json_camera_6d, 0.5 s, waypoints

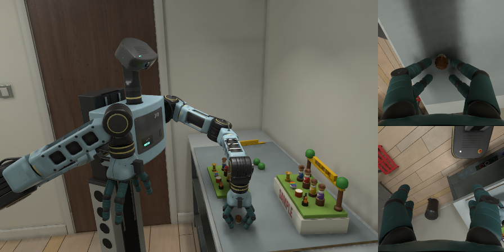R -154 195 669, 4 95 31, 41 -30 86, 112, tips 19 -66 131, 19 66 131, -19 66 131, -19 -66 131. L 177 344 932, 4 95 31, 99 1 -14, 33, tips 18 25 131, 19 -25 131, -19 -25 131, -19 24 131. Base. Camera 652, -5 -95 -30
{"right": {"position": [-0.154, 0.195, 0.669], "rotation": [-0.909, -0.089, 0.407, 0.414, -0.296, 0.861], "gripper": 0.112, "thumb": [0.019, -0.066, 0.131], "index": [0.019, 0.066, 0.131], "middle": [-0.019, 0.066, 0.131], "ring": [-0.019, -0.066, 0.131]}, "left": {"position": [0.177, 0.344, 0.932], "rotation": [0.134, -0.313, 0.940, 0.990, 0.006, -0.139], "gripper": 0.033, "thumb": [0.018, 0.025, 0.131], "index": [0.019, -0.025, 0.131], "middle": [-0.019, -0.025, 0.131], "ring": [-0.019, 0.024, 0.131]}, "base": [0.000, 0.000, 0.000]}

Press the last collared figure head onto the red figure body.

{"right": {"position": [-0.154, 0.195, 0.669], "rotation": [-0.909, -0.088, 0.407, 0.414, -0.295, 0.861], "gripper": 0.112, "thumb": [0.019, -0.066, 0.131], "index": [0.019, 0.066, 0.131], "middle": [-0.019, 0.066, 0.131], "ring": [-0.019, -0.066, 0.131]}, "left": {"position": [0.178, 0.347, 0.933], "rotation": [0.134, -0.309, 0.942, 0.990, -0.001, -0.141], "gripper": 0.033, "thumb": [0.018, 0.025, 0.131], "index": [0.019, -0.024, 0.131], "middle": [-0.019, -0.024, 0.130], "ring": [-0.019, 0.024, 0.130]}, "base": [0.000, 0.000, 0.000]}
